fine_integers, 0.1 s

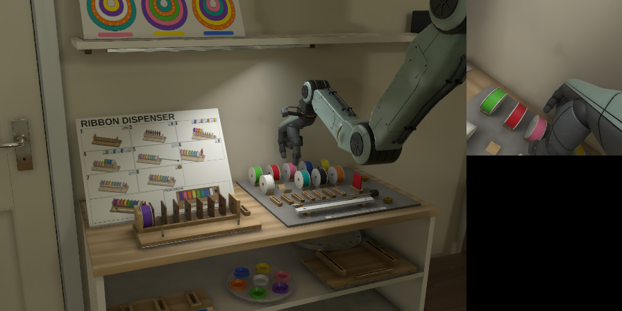R 744 -264 92, -1 1 -100, 94 -33 -1, 42, tips 20 14 149, 20 98 150, 8 52 90, -13 48 80. Base. Camera -320 851 542, 74 -61 -28, -64 -77 0
74391,-26368,9197,-25590,-18075,24,4183,1985,1396,14878,1991,9773,15005,822,5205,8986,-1340,4797,7955,0,0,0

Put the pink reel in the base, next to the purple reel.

75004,-27347,9164,-25689,-18109,-22,4187,1982,1392,14878,1993,9790,15007,824,5206,8952,-1343,4859,7924,1,1,-5
